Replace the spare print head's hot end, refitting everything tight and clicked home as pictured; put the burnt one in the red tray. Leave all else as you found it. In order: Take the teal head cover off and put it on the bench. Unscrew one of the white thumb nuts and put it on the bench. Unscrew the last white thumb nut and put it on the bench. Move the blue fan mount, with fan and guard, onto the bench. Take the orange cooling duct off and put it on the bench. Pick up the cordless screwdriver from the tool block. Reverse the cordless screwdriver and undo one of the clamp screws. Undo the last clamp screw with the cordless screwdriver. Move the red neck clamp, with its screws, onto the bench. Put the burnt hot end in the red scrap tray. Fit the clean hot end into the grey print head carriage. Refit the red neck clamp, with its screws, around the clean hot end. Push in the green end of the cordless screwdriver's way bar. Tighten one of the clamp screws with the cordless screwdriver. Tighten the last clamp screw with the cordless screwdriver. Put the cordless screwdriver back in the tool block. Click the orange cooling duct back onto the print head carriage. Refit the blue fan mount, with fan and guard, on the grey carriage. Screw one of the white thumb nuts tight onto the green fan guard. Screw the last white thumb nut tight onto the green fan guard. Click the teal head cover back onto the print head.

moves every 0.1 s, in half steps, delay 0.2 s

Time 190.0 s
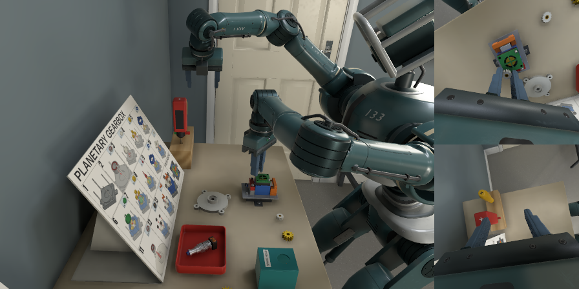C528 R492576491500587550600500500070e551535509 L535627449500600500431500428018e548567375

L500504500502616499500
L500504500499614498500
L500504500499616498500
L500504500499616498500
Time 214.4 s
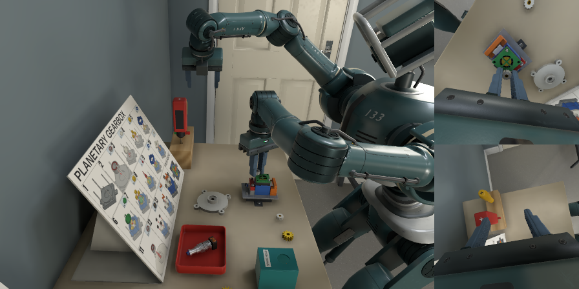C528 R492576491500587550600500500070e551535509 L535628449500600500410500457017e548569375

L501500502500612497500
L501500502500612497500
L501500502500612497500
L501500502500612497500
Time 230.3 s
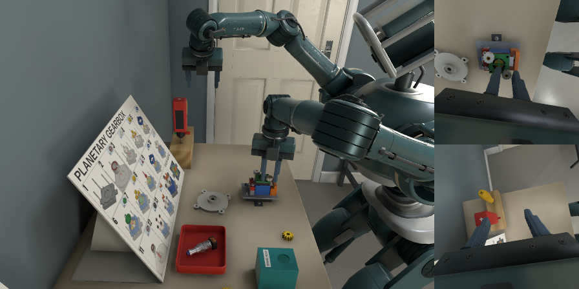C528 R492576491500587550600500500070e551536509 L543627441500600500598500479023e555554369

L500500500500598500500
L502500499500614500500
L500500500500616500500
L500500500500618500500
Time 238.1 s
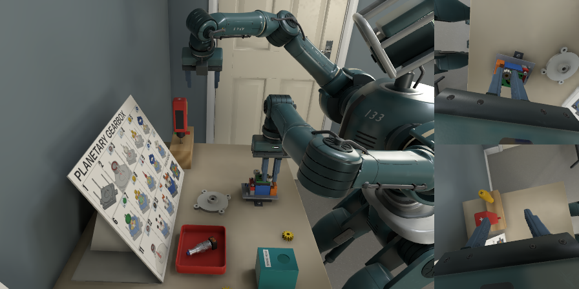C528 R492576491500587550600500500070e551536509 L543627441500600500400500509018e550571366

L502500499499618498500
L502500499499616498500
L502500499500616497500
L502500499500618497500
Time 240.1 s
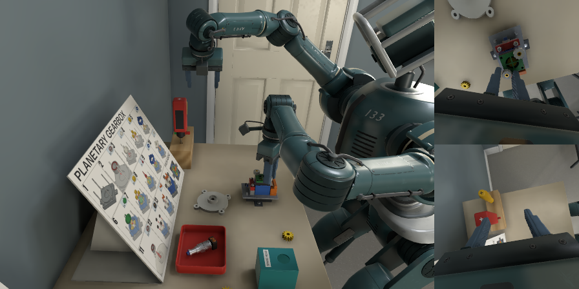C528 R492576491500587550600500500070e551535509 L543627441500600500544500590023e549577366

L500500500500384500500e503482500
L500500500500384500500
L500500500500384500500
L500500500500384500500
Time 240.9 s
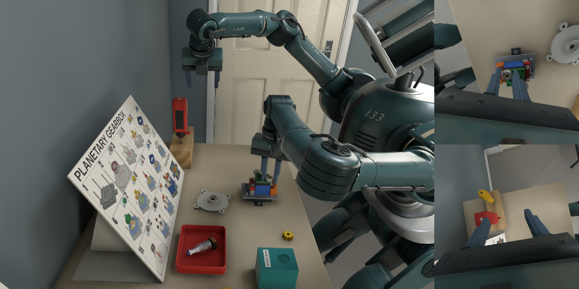C528 R492576491500587550600500500070e551535509 L543627441501600500403500524023e550572366

L500500500500384500500e506476500
L500500500500384500500
L500500500501384502500
L500500500498384501500
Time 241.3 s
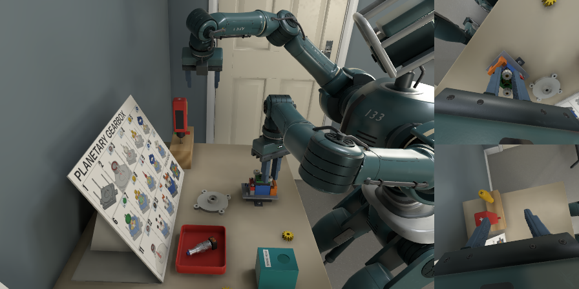C528 R492576491500587550600500500070e551535509 L543627441501600500420500440023e551567366

L500500500500384500500
L500500500500384500500
L500500500500384500500
L498500501500382500500e508472506
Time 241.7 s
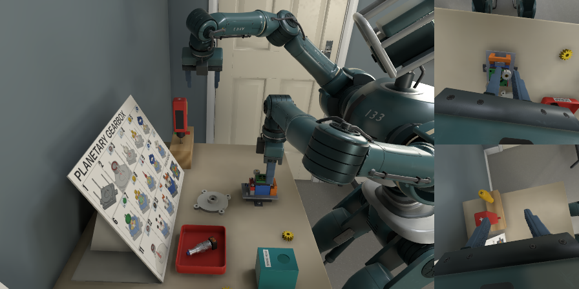C528 R492576491500587550600500500070e551535509 L543627441500600500496500400023e552563367

L500500500500382500500
L500498500498384501500
L500500500500392500500
L500500500500432500500
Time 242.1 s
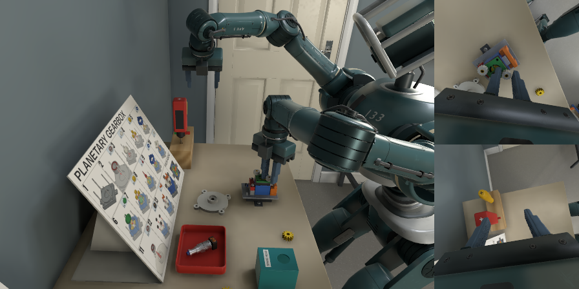C528 R492576491500587550600500500070e551536509 L543627441500600500575500434023e553558368

hold
hold
L500500500500500500500
hold
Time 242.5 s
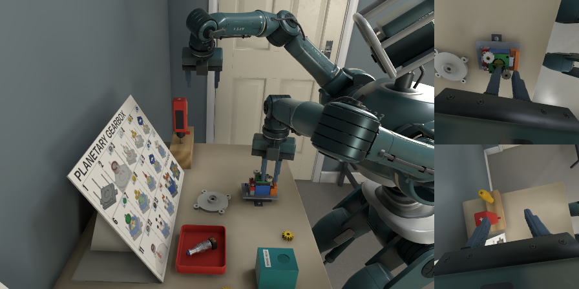C528 R492576491500587550600500500070e551536509 L543627441500600500598500480023e554555369

hold
L500500500500550500491
L500500500500600500500
L499500498500616500500
L500500500499616498500
L500500500499616498500
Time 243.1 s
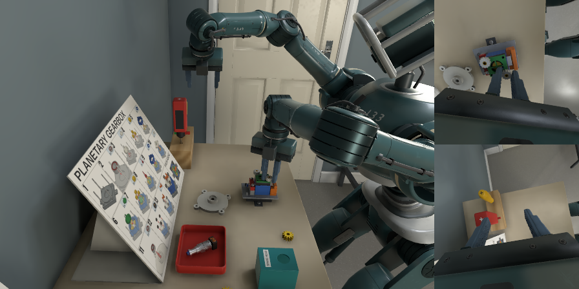C528 R492576491500587550600500500070e551536509 L543627441500600500584500446018e554558368

L500500500502616499494
L502500499502616499500e496516495
L502500499500616500500
L502500499500616500500
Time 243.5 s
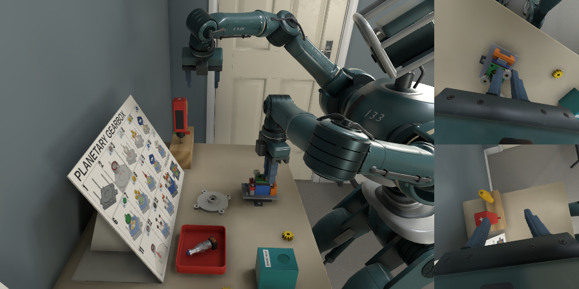C528 R492576491500587550600500500070e551536509 L543627441500600500511500401018e552563367

L502500499500616500500
L502500499500616500500
L502500499500618500500
L502500499499618498500
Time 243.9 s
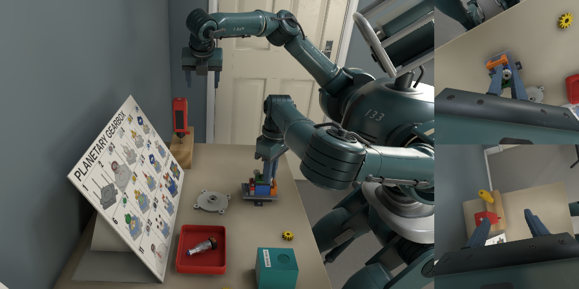C528 R492576491500587550600500500070e551535509 L543627441500600500431500428018e551567366

L502500499499616498500e497512500
L502500499499616498500
L502500499500616497500
L502500499500618497500
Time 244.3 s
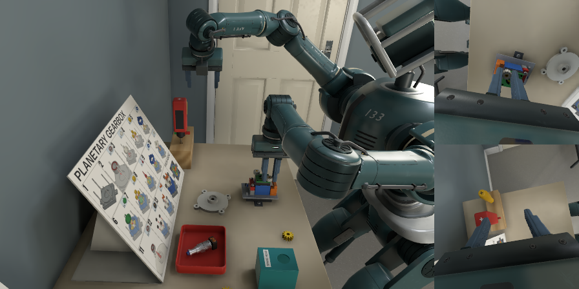C528 R492576491500587550600500500070e551535509 L543627441500600500400500509018e550571366

L502500499499616498500
L502500499500616500500e498510501
L502500499499616498500
L502500499499616498500
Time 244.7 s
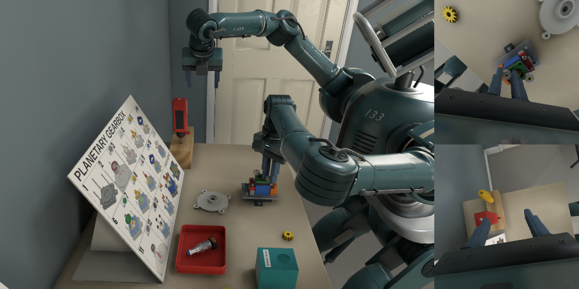C528 R492576491500587550600500500070e551535509 L543627441500600500444500583018e550574366

L500500500499616498500
L502500499499616498500
L502500499499616498500e498508501
L502500499500618497500
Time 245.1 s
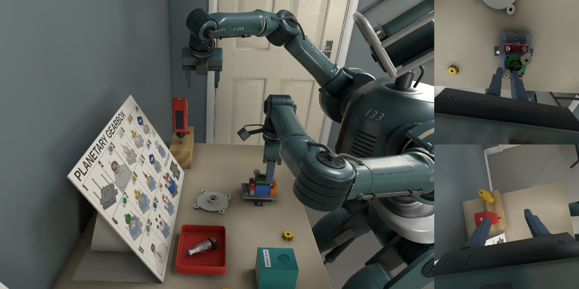C528 R492576491500587550600500500070e551535509 L543627441500600500529500596018e549577366

L500500500502610499500
L501500502500568500500
L501500502500522500500
L503500500500504500500
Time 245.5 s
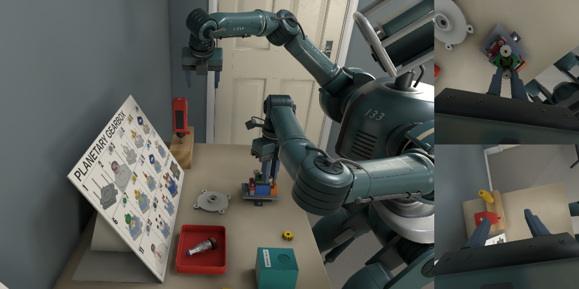C528 R492576491500587550600500500070e551535509 L542627441500600500592500540018e549579366

hold
L502500499500492500510
L500500500500450500505
L500500500500406500500e502488499
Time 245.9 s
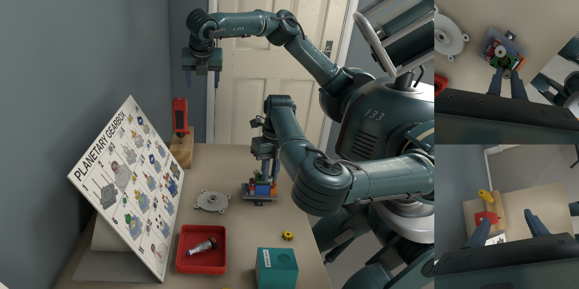C528 R492576491500587550600500500070e551535509 L542627441500600500595500530018e549580366

L500500500500386500500
L500500500500384500500
L500500500500384500500
L500500500500382500500e503482500
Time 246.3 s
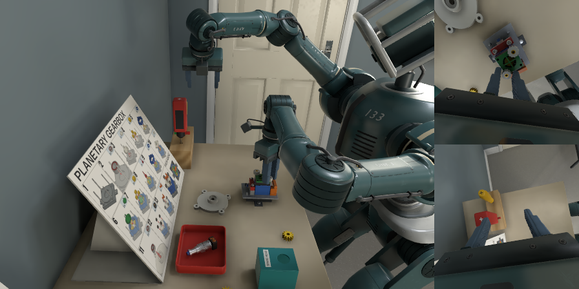C528 R492576491500587550600500500070e551535509 L543627441500600500563500578023e549578366

L500500500500382500500
L500498500498382501500
L500500500500384500500
L500500500501384502500
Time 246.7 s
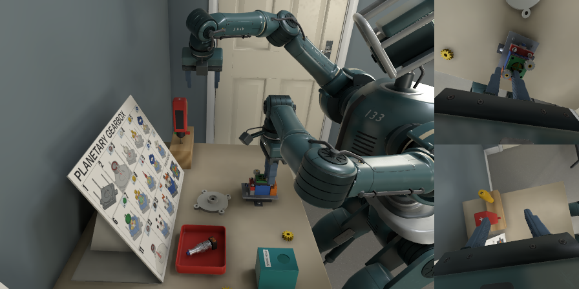C528 R492576491500587550600500500070e551536509 L543627441500600500478500598023e550575366

L500500500500384500500
L500500500500384500500e503482500
L500500500498384501500
L500500500498382501500
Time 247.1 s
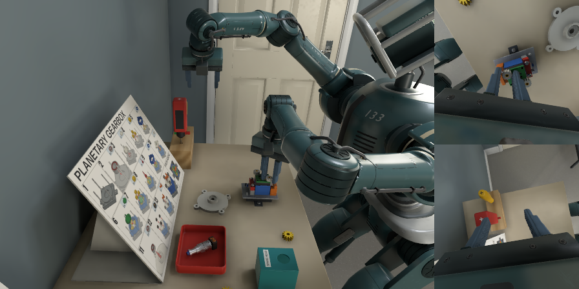C528 R492576491500587550600500500070e551536509 L543627441500600500411500545023e550573366

L500500500500382500500
L500500500501384502500
L500500500501386502500e506478500
L500500500500384500500
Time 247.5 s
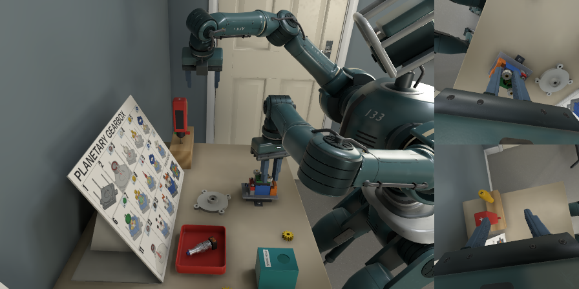C528 R492576491500587550600500500070e551535509 L543627441500600500409500459023e550569366

L500498500500384500500
L500500500500384500500
L500500500500384500500
L500500500500382500500e506474508
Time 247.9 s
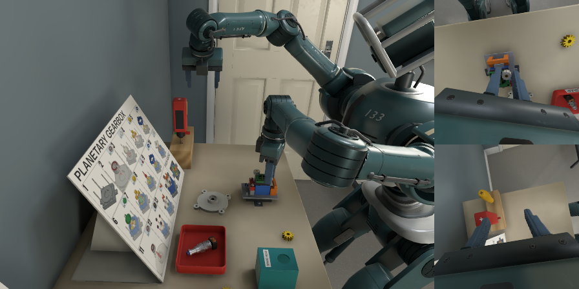C528 R492576491500587550600500500070e551535509 L543627441500600500474500403023e552565366

L500500500500384500500
L500500500500384500500
L500500500500384500500
L500498500500392500500
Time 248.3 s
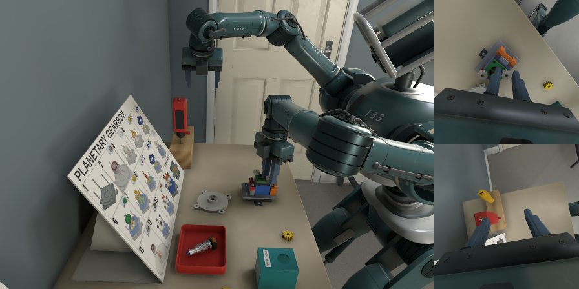C528 R492576491500587550600500500070e551535509 L543627441500600501559501419023e553560367

L500500500499432498500
hold
L500500500500496500500
hold
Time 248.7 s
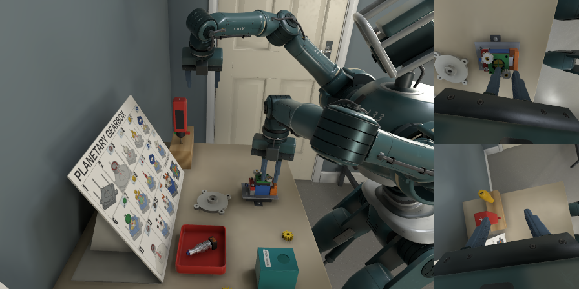C528 R492576491500587550600500500070e551535509 L543627441500600500598500478023e554556368

hold
L500500500500548500486
L500500500500596500500
L500500500500610500500
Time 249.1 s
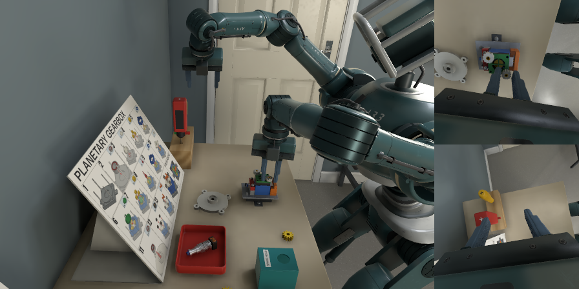C528 R492576491500587550600500500070e551535509 L543627441500600500598500480023e554556368

L500500500500612500500
L500500500500612500500e496514498
L502500499500612500500
L502500499500612500500
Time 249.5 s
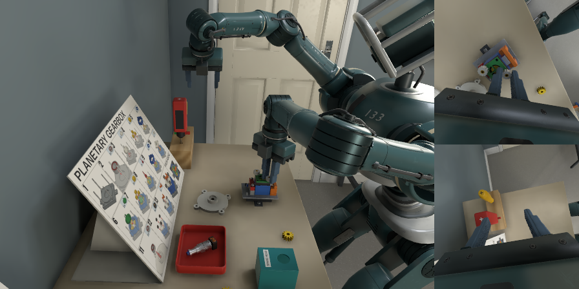C528 R492576491500587550600500500070e551535509 L543627441500600500556500417018e552561367

L502500499499612498500
L502500499499612498500
L502500499499610498500
L502500499499610498500
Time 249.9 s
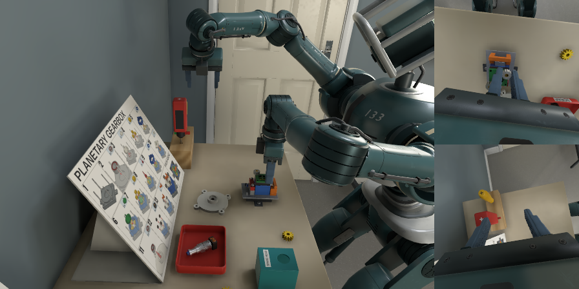C528 R492576491500587550600500500070e551535509 L542627441500600500474500403018e551565366

L502500499499612498500
L502500499499612498500
L502500499499612498500e497512500
L502500499499610498500
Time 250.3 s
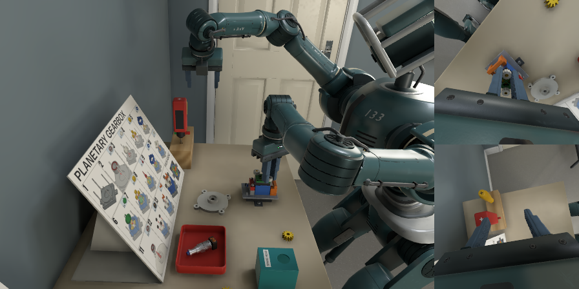C528 R492576491500587550600500500070e551535509 L542627441500600500411500455018e550569366

L502500499499612498500
L502500499500612497500
L502500499500612497500
L502500499499612498500e498508501
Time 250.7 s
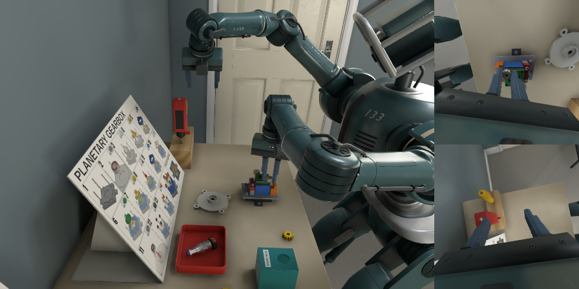C528 R492576491500587550600500500070e551535509 L543627441500600500407500537018e550572366

L502500499499612498500
L502502499499614498500
L502502499500614500500
L502502499500614500500
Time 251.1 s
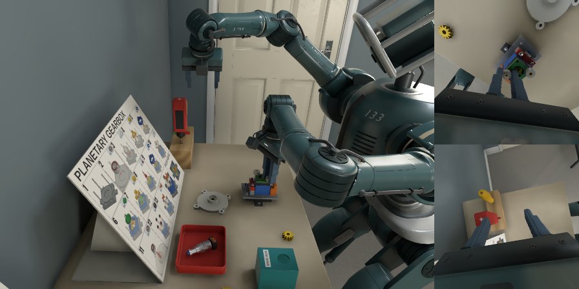C528 R492576491500587550600500500070e551536509 L542627441500600500465500594018e550575366

L500502500499614498500
L500502500499614498500e498504501
L500502500500608500500
L500500500500566500500
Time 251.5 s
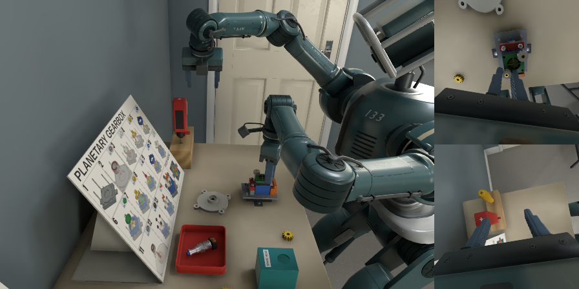C528 R492576491500587550600500500070e551536509 L543627441500600500547500588018e549578366

L500500500500526500500
hold
L501500502500502500500
hold
